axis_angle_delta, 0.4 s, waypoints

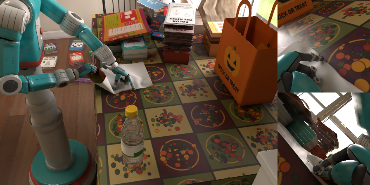R 279 -30 792, 68 33 -65, 61 23 76, 0, tips 6 33 81, 13 33 83, 4 30 44, -6 27 39, -14 27 36. L 390 -172 793, -7 -53 -85, -99 12 0, 39, tips 11 1 82, 14 -71 81, 4 -23 48, -6 -23 42, -13 -23 39. Camera 326 -1000 1432, 12 77 -63, 99 -16 -1

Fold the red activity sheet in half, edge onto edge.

right position: 0.1 0.0 -0.3; rotation: -0.45 0.89 0.09 0.3; thumb: 0.5 0.7 -0.2; index: 0.0 -0.8 -0.3; middle: 0.0 -0.1 0.0; ring: 0.0 0.0 0.0; little: 0.0 -0.1 0.0
left position: 0.1 0.1 0.2; rotation: 0.46 -0.89 -0.02 0.7; gripper: 2.3; thumb: -1.3 -1.6 -0.1; index: 0.0 0.2 0.0; middle: 0.0 0.0 0.1; ring: 0.0 0.1 0.1; little: 0.1 0.0 0.0
